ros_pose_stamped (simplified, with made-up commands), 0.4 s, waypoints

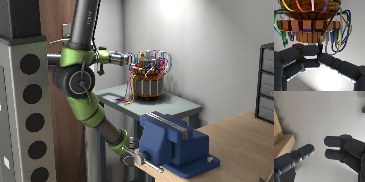R 390 -283 -1, 100 7 0, -7 100 1, 14, tips 0 -16 130, 12 15 131, -12 15 131. L 466 219 185, 93 -36 -12, 37 93 8, 0, tips 0 6 128, 12 -9 132, -12 -5 131. Base. Camera -619 -1353 672, 55 77 -32, 81 -59 -1
right_pose: {position: {x: 0.3903, y: -0.2830, z: -0.0012}, orientation: {x: -0.022, y: 0.707, z: 0.025, w: 0.706}}
right_gripper: {position: 0.0144}
right_thumb: {thumb_x: 0.0000, thumb_y: -0.0163, thumb_z: 0.1299}
right_index: {index_x: 0.0115, index_y: 0.0154, index_z: 0.1307}
right_middle: {middle_x: -0.0115, middle_y: 0.0151, middle_z: 0.1306}
left_pose: {position: {x: 0.4658, y: 0.2192, z: 0.1851}, orientation: {x: 0.168, y: 0.731, z: -0.093, w: 0.655}}
left_gripper: {position: 0.0000}
left_thumb: {thumb_x: 0.0000, thumb_y: 0.0064, thumb_z: 0.1283}
left_index: {index_x: 0.0115, index_y: -0.0088, index_z: 0.1316}
left_middle: {middle_x: -0.0115, middle_y: -0.0050, middle_z: 0.1305}
base: {forward: 0.0000, left: 0.0000, turn_left: 0.000}

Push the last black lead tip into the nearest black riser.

right_pose: {position: {x: 0.3906, y: -0.2828, z: -0.0013}, orientation: {x: -0.022, y: 0.707, z: 0.025, w: 0.706}}
right_thumb: {thumb_x: 0.0000, thumb_y: -0.0162, thumb_z: 0.1300}
right_index: {index_x: 0.0115, index_y: 0.0153, index_z: 0.1308}
right_middle: {middle_x: -0.0115, middle_y: 0.0161, middle_z: 0.1309}
left_pose: {position: {x: 0.4788, y: 0.2099, z: 0.1891}, orientation: {x: 0.129, y: 0.693, z: -0.139, w: 0.696}}
left_thumb: {thumb_x: 0.0000, thumb_y: -0.0100, thumb_z: 0.1153}
left_index: {index_x: 0.0115, index_y: 0.0072, index_z: 0.1216}
left_middle: {middle_x: -0.0115, middle_y: 0.0073, middle_z: 0.1221}
base: {forward: -0.0001, left: -0.0001, turn_left: 0.000}
